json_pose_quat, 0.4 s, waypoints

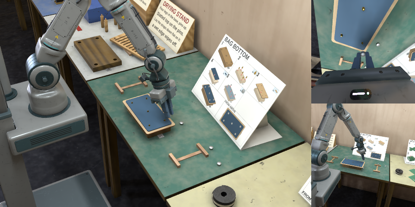R 451 -268 92, 13 -25 -96, 88 47 0, 14. Base. Camera -190 -1349 1090, 38 70 -60, 88 -48 0
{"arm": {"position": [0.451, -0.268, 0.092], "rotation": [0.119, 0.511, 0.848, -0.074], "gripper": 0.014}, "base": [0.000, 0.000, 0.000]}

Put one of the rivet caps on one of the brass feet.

{"arm": {"position": [0.441, -0.253, 0.095], "rotation": [0.114, 0.513, 0.848, -0.073], "gripper": 0.000}, "base": [0.000, 0.000, 0.001]}
